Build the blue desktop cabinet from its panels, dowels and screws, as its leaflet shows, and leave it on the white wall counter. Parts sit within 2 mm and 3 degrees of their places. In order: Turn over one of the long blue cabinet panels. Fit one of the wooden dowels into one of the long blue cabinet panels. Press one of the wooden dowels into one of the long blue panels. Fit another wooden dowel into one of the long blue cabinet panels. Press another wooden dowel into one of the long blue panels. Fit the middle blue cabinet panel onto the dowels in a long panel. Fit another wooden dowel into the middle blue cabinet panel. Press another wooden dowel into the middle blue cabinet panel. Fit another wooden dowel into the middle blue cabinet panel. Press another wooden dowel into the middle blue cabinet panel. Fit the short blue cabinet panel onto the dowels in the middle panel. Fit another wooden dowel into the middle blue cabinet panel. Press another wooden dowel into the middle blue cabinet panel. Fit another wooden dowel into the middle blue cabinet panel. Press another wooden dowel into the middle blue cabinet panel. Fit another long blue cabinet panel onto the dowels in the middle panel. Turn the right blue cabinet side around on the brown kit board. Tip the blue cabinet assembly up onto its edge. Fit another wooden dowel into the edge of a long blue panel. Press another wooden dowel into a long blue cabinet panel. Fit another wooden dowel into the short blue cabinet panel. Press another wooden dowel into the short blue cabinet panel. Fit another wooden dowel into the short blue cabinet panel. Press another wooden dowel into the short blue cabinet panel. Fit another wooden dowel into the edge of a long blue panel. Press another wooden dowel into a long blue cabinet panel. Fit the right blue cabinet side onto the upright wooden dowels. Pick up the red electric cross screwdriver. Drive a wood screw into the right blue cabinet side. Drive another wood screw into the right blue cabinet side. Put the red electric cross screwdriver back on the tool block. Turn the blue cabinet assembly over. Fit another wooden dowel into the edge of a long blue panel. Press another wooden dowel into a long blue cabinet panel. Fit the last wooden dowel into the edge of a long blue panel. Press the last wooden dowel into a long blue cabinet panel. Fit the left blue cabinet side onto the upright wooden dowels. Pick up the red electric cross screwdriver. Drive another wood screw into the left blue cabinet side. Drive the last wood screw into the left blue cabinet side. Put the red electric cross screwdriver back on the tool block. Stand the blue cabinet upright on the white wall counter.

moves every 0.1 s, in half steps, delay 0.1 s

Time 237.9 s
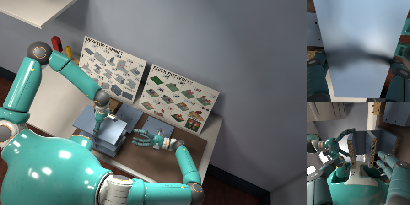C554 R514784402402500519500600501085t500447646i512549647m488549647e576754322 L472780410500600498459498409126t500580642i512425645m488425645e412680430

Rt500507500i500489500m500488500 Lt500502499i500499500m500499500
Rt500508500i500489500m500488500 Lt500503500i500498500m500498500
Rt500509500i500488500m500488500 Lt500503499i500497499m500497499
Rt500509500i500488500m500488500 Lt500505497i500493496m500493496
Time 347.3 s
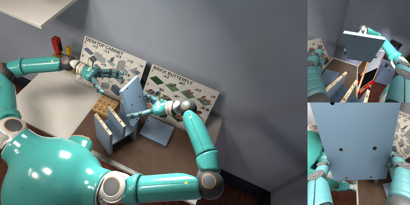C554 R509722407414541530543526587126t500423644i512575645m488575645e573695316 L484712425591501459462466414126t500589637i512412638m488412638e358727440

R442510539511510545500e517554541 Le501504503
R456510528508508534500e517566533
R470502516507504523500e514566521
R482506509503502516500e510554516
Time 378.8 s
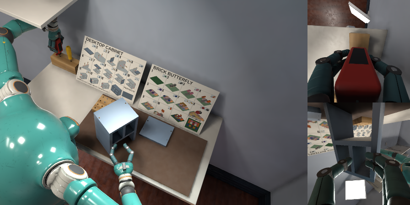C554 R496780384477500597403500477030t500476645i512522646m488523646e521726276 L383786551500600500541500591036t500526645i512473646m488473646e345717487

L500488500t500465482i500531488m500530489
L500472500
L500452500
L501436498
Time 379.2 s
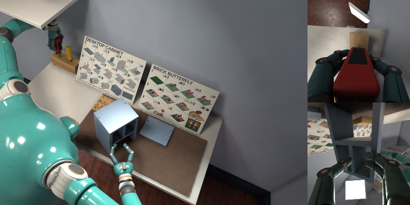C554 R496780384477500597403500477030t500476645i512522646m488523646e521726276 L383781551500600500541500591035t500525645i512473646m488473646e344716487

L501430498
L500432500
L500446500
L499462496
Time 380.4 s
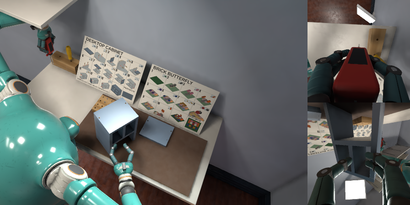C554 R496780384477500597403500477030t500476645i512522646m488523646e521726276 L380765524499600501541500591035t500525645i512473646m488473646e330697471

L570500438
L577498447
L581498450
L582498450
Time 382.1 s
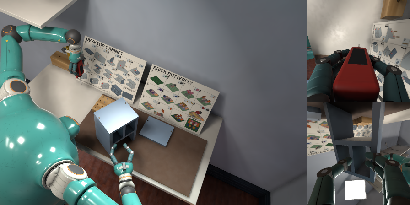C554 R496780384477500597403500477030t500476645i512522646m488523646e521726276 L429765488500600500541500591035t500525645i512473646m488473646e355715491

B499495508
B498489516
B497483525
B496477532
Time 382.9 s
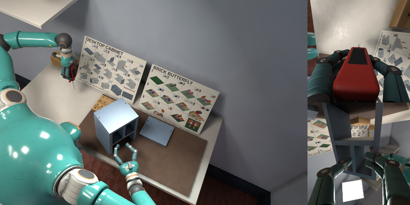C554 R500780384464500593407500464030t500476645i512522646m488523646e539726281 L419765479500600500528500596035t500525645i512473646m488473646e345715471

B495464552
B495464552
B495466550
Lt500466484m500531488 B496468547
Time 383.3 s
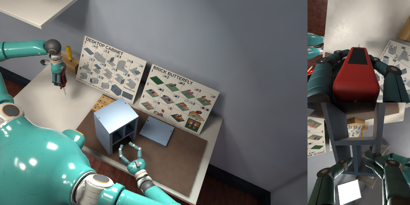C554 R504780385450500587413500450030t500476645i512522646m488523646e559726289 L410765466500600500512500599035t500525645i512473646m488473646e338715446

B496471543
B496475538
B497479531
B498484523
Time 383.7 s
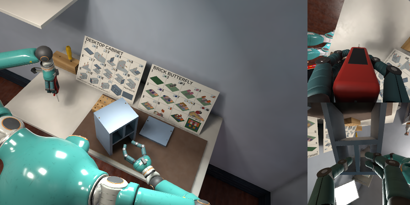C554 R508780387438500579421500438030t500476645i512522646m488523646e577726301 L403765453500600500498500600035t500525645i512473646m488473646e334715421

B498490514
B499496506
hold
hold
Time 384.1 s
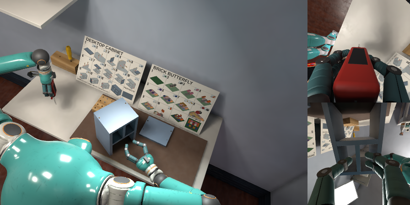C554 R509780387435500576424500435030t500476645i512522646m488523646e580726303 L402765449500600500494500600035t500525645i512473646m488473646e334715417

hold
hold
hold
hold
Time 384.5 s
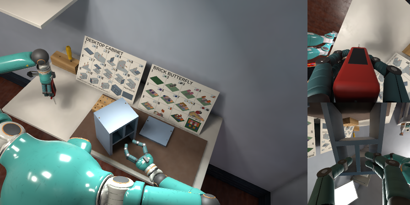C554 R509780387435500576424500435030t500476645i512522646m488523646e580726303 L401765450500600500494500600035t500525645i512473646m488473646e334715417

hold
L526496504500504500500
L556494509500510500500
L583494515498514499500
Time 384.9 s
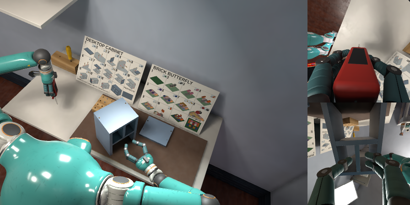C554 R509780387435500576424500435030t500476645i512522646m488523646e580726303 L405765450500600500497500600035t500525645i512473646m488473646e336716419

L603492519498518499500
L611490520500520500500
L612488518500520500500e602494550
L612490518499520497500e601482540
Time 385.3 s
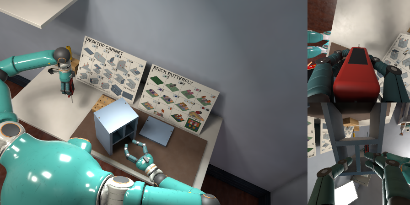C554 R509780387435500576424500435030t500476645i512522646m488523646e580726303 L427763454499600499510501599035t500525645i512473646m488473646e354722433

L611490520499520497500e602476530
L611490520501520498500e606480522
L611488520501518498500e608488517
L610492517498518499500
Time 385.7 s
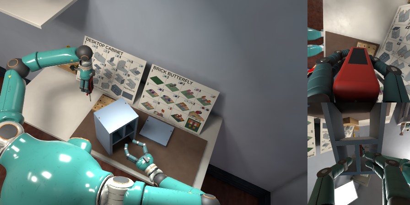C554 R509780387435500576424500435030t500476645i512522646m488523646e580726303 L451761458500600499525501597035t500525645i512473646m488473646e377717440

L608492517500520500500
L602494517501518498500
L586504514501516498500
L555520511501510498500
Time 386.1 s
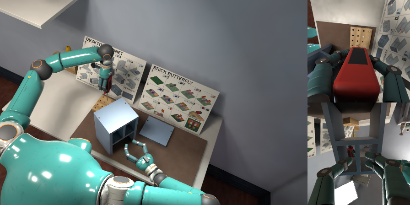C554 R509780387435500576424500435030t500476645i512522646m488523646e580726303 L474761462499600498538502592035t500525645i512473646m488473646e402716440

L527532506501504498500
L508532502
L500518500
L500508500
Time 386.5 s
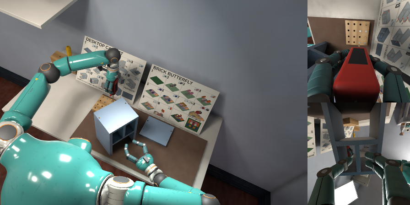C554 R509780387435500576424500435030t500476645i512522646m488523646e580726303 L480767463500600498541502591035t500525645i512473646m488473646e410719439

L500504500
hold
hold
hold
hold
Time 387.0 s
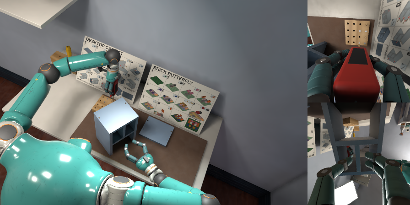C554 R509780387435500576424500435030t500476645i512522646m488523646e580726303 L480768463500600498541501591035t500525645i512473646m488473646e410720439

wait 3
L500504500
L500514500
L500524500
L502526501
L502520501
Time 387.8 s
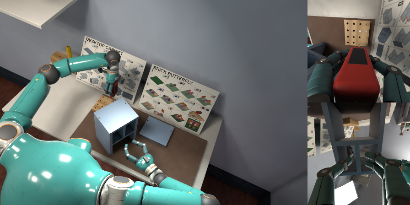C554 R509780387435500576424500435030t500476645i512522646m488523646e580726303 L480772463500600498541502591035t500525645i512473646m488473646e410722439

L500514500
L501510498
L501508498
L500508500
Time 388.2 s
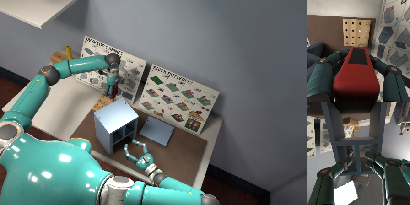C554 R509780387435500576424500435030t500476645i512522646m488523646e580726303 L480775463500600498541501591035t500525645i512473646m488473646e410723439

L500508500
hold
hold
hold
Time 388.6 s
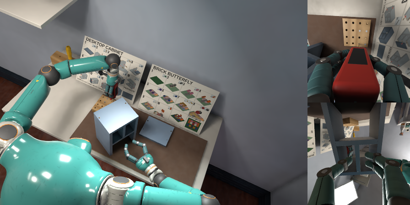C554 R509780387435500576424500435030t500476645i512522646m488523646e580726303 L480775463501600499541501591035t500525645i512473646m488473646e410724439

hold
L498502499
L498494499
L500486500
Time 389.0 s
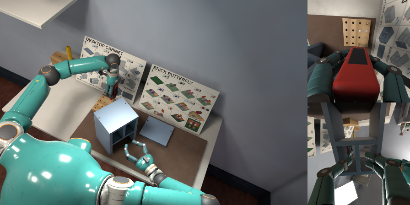C554 R509781387435500576424499435030t500476645i512522646m488523646e580726303 L480775463500600498541501591035t500525645i512473646m488473646e410724439

L500478500
L500472500
L498470499
L500468500
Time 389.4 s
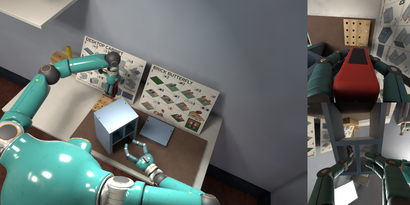C554 R509780387435500576424500435030t500476645i512522646m488523646e580726303 L480771463500600498541501591035t500525645i512473646m488473646e410722439

L500466500
L500468500
L500472500
L500476500
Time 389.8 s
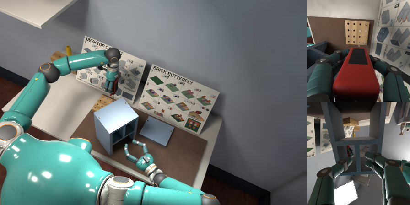C554 R509780387435500576424500435030t500476645i512522646m488523646e580726303 L480765463500600498541501591035t500525645i512473646m488473646e410718439

L500482500
L500490500
hold
hold
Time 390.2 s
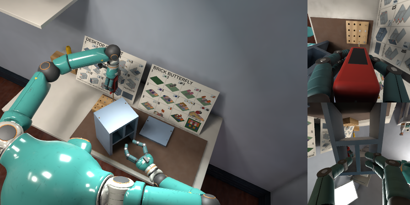C554 R509780387435500576424500435030t500476645i512522646m488523646e580726303 L480761463500600498541501591035t500525645i512473646m488473646e411716438

L498470493
L497440484
L495408475500502500500e496432486
L492394470e494408479
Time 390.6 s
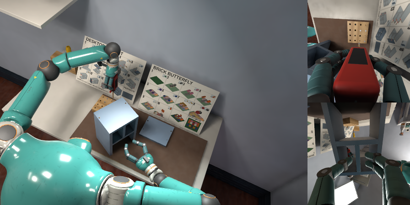C554 R509780387435500576424500435030t500476645i512522646m488523646e580726303 L480755462500600499541501591035t500525645i512473646m488473646e411713438

L491380470e496400472
L491384470e501410465
L491380468e505408458
L491384468e509410450
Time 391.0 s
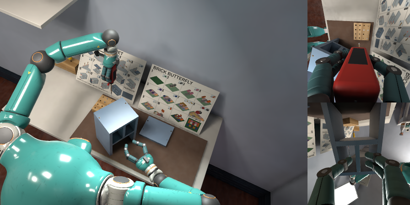C554 R509780387435500576424500435030t500476645i512522646m488523646e580726303 L478731456500600498541502591035t500525645i512473646m488473646e410693432

L491388468e515420446
L492386460500502500500e516424442
L487418433e489436455
L485454405e463454472
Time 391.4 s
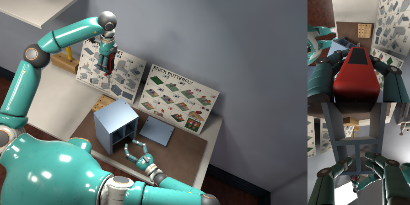C554 R509780387435500576424500435030t500476645i512522646m488523646e580726303 L476705448500600498542501591035t500525645i512473646m488473646e412675420

L482474388e448460478
L483492386e453468481
L483496392
L485502405497502501500
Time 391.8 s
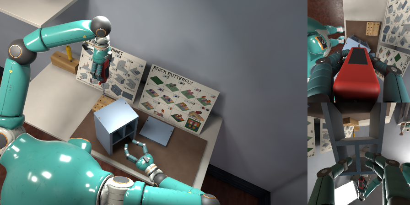C554 R509780387435500576424500435030t500476645i512522646m488523646e580726303 L472699426500600498542502591035t500525645i512473646m488473646e403665415

L488514431
L492522458
L497522482
L499518496
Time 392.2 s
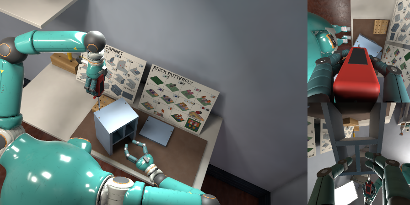C554 R509780387435500576424500435030t500476645i512522646m488523646e580726303 L469702410499600497542503591035t500525645i512473646m488473646e397663413

L500510500
L500504500
Lt500467485i500532487m500531487
hold
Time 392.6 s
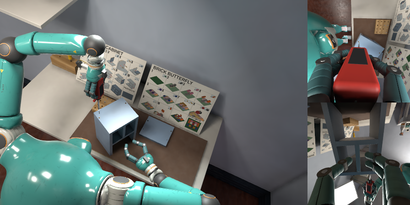C554 R509780387435500576424500435030t500476645i512522646m488523646e580726303 L469705409499600497542503591035t500525645i512473646m488473646e397664414

hold
L498504499
L497510497
L497516495
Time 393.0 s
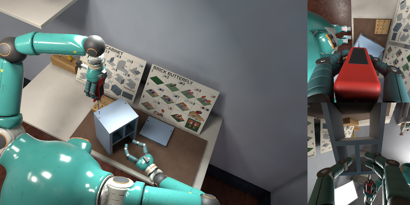C554 R509780387435500576424500435030t500476645i512522646m488523646e580726303 L469706409499600497542503591035t500526645i512473646m488473646e397664414

L499520497
L498518499
L500510500
L500508500
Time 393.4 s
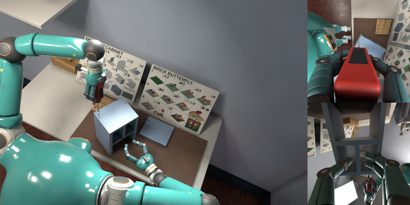C554 R509780387435500576424500435030t500476645i512522646m488523646e580726303 L469710408499600497542503591035t500526645i512473646m488473646e395665415

L500508500
L500508500
L501506498
hold
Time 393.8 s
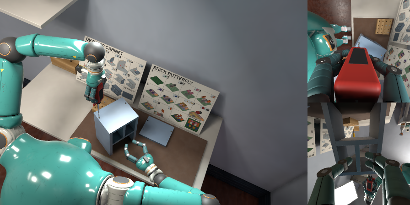C554 R509780387435500576424500435030t500476645i512522646m488523646e580726303 L469712408499600497542503591035t500526645i512473646m488473646e395666416

L500500500
hold
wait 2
L500502500
L500508500
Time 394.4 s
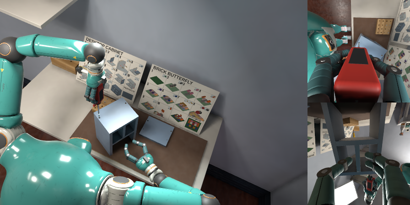C554 R509780387435500576424500435030t500476645i512522646m488523646e580726303 L469713408499600497542503591035t500526645i512473646m488473646e395666416

L500512500
L500512500
L500512500
L500512500
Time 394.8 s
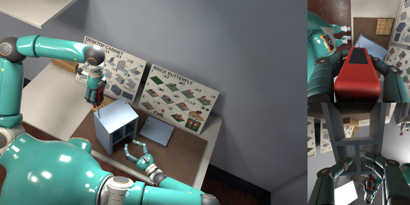C554 R509780387435500576424500435030t500476645i512522646m488523646e580726303 L469716408499600497542503591035t500526645i512473646m488473646e395667417

L500512500
L500512500
L500516500
L500518500
